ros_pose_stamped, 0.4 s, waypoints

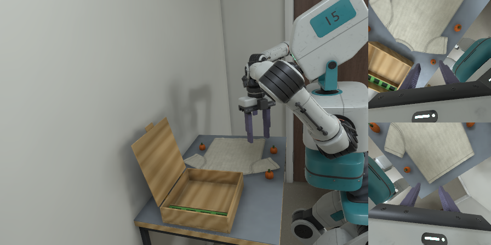R 344 -167 154, 0 0 -100, 77 -64 0, 61. L 301 125 168, 0 1 -100, -71 -70 0, 62. Base. Camera 120 1075 609, 43 -83 -34, -90 -41 -14
right_pose: {position: {x: 0.3444, y: -0.1666, z: 0.1535}, orientation: {x: 0.906, y: 0.424, z: 0.000, w: 0.001}}
right_gripper: {position: 0.0611}
left_pose: {position: {x: 0.3007, y: 0.1250, z: 0.1677}, orientation: {x: -0.922, y: 0.387, z: 0.001, w: 0.003}}
left_gripper: {position: 0.0621}
base: {forward: 0.0000, left: 0.0000, turn_left: 0.000}

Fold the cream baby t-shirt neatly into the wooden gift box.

right_pose: {position: {x: 0.3423, y: -0.1653, z: 0.1247}, orientation: {x: 0.955, y: 0.297, z: -0.001, w: 0.001}}
right_gripper: {position: 0.0541}
left_pose: {position: {x: 0.2841, y: 0.1003, z: 0.1343}, orientation: {x: -0.967, y: 0.254, z: 0.000, w: 0.000}}
left_gripper: {position: 0.0551}
base: {forward: -0.0001, left: 0.0001, turn_left: 0.000}
